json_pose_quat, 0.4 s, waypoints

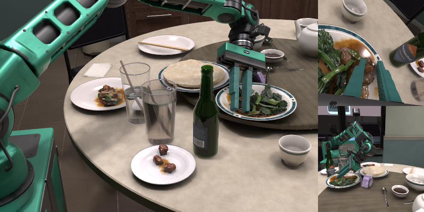R 852 138 64, -21 -73 -65, -92 -8 39, 24. Camera 541 -751 589, 9 87 -49, 99 -13 -4
{"arm": {"position": [0.852, 0.138, 0.064], "rotation": [0.390, 0.719, -0.555, 0.152], "gripper": 0.024}}

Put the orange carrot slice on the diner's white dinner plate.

{"arm": {"position": [0.852, 0.139, 0.063], "gripper": 0.020}}
